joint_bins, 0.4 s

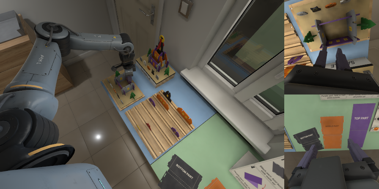R joints -35 129 9 125 -46 9 144, 370 -385 254, 0 0 -100, 0 -100 0, 94. L joints 85 62 -110 83 -66 0 79, 472 471 136, 0 1 -100, 54 84 1, 29. Torso joints 551. Base. Head 47 63. Camera 203 47 839, 31 34 -89, 74 -68 0

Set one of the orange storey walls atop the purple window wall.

130 128 128 129 127 129 128 255 132 102 122 136 129 127 105 78 126 128 128 128 128 128
